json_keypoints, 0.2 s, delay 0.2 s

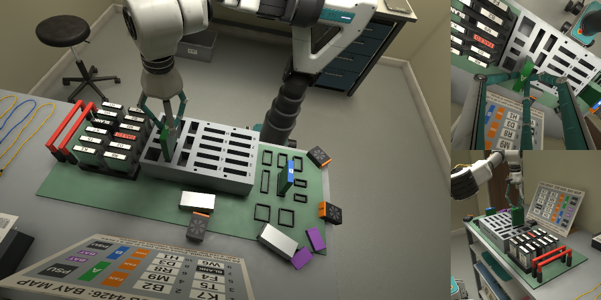R 504 -409 1036, -1 0 -100, 4 100 0, 9, tips 0 -20 198, 6 4 196, -3 4 196. Base. Camera 870 -250 1538, -56 -1 -83, -16 98 10
{"arm": {"points": [505.0, -409.4, 1156.1, 503.2, -423.4, 1036.1, 504.5, -394.5, 1036.2], "thumb": [0.0, -20.2, 198.0], "index": [5.7, 4.1, 196.4], "middle": [-3.3, 4.4, 196.2]}, "base": [0.0, 0.0, 0.000]}

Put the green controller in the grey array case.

{"arm": {"points": [505.8, -408.7, 1138.6, 503.5, -434.2, 1018.5, 505.8, -381.9, 1018.7], "thumb": [0.0, 17.1, 182.6], "index": [-7.7, -22.8, 184.2], "middle": [11.6, -24.0, 183.1]}, "base": [0.0, -0.1, 0.000]}
